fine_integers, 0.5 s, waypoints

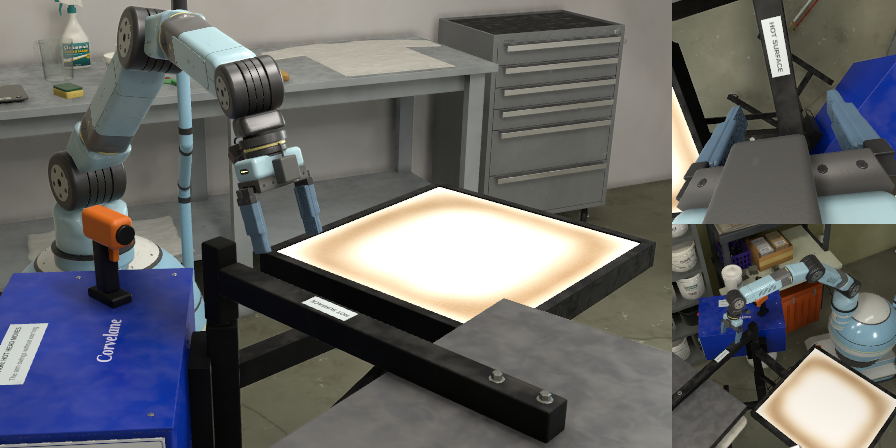R 966 318 226, 28 19 -94, 56 -83 0, 94. Camera 2258 106 757, -91 20 -37, 21 98 1
96645,31782,22633,-28659,-8819,-5063,9400

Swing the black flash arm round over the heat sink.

101268,35314,18640,-28287,-8711,-6133,9400
